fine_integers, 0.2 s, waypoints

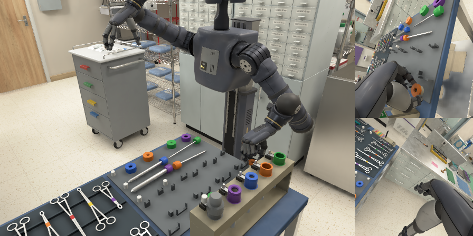R 540 6 393, 0 0 -100, 100 0 0, 96, tips 15 -12 123, 21 106 124, 4 106 125, -13 107 122, -28 104 102. L 324 476 46, 14 22 -97, -84 54 0, 13, tips 15 -27 124, 15 -66 125, 7 -43 67, -10 -40 60, -21 -41 54. Base. Camera 924 926 590, -49 -74 -46, -83 56 -3
54022,591,39348,-22215,-22210,10,9600,1494,-1205,12306,2111,10564,12424,395,10632,12532,-1255,10668,12163,-2815,10435,10223,32399,47561,4616,-13916,25490,1822,1311,1538,-2659,12408,1479,-6601,12543,681,-4340,6691,-962,-4047,5963,-2137,-4082,5396,0,0,0

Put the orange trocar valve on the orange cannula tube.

54032,591,39343,-22215,-22206,2,9600,1492,-1200,12307,2112,10562,12425,393,10631,12533,-1256,10666,12164,-2816,10434,10224,33224,48471,9447,-13923,25489,1829,47,1632,-4203,11978,1720,-4961,12076,678,-4339,6489,-962,-4099,5701,-2085,-4064,5251,-6,1,2
